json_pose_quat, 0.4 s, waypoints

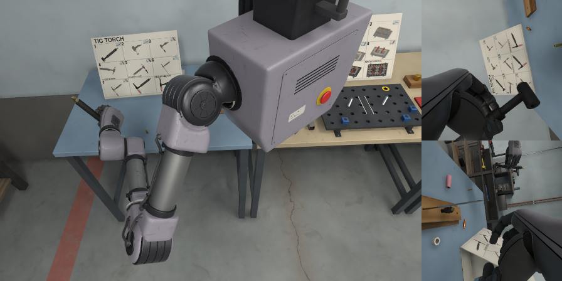R 526 -195 1016, 71 15 -69, 4 97 25, 18, tips 16 23 109, 23 69 110, 5 44 74, -11 40 66, -27 38 59. L 473 371 1103, 85 35 -39, -43 89 -16, 14, tips 15 -31 124, 22 -60 125, 5 -60 125, -12 -59 122, -30 -55 109. Base. Camera -337 416 1803, 54 -33 -78, -59 -81 -7
{"right": {"position": [0.526, -0.195, 1.016], "rotation": [0.379, 0.064, 0.917, 0.109], "gripper": 0.018, "thumb": [0.016, 0.023, 0.109], "index": [0.023, 0.069, 0.110], "middle": [0.005, 0.044, 0.074], "ring": [-0.011, 0.040, 0.066], "little": [-0.027, 0.038, 0.059]}, "left": {"position": [0.473, 0.371, 1.103], "rotation": [0.551, -0.228, 0.801, 0.060], "gripper": 0.014, "thumb": [0.015, -0.031, 0.124], "index": [0.022, -0.060, 0.125], "middle": [0.005, -0.060, 0.125], "ring": [-0.012, -0.059, 0.122], "little": [-0.030, -0.055, 0.109]}, "base": [0.000, 0.000, 0.000]}

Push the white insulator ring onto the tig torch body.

{"right": {"position": [0.548, -0.199, 0.986], "rotation": [0.357, 0.016, 0.934, 0.012], "thumb": [0.015, 0.023, 0.108], "index": [0.023, 0.069, 0.109], "little": [-0.027, 0.038, 0.060]}, "left": {"position": [0.531, 0.279, 1.103], "rotation": [0.430, -0.344, 0.828, -0.108], "gripper": 0.000, "thumb": [0.019, -0.070, 0.105], "index": [0.020, -0.037, 0.115], "middle": [0.005, -0.048, 0.120], "ring": [-0.012, -0.053, 0.120]}}
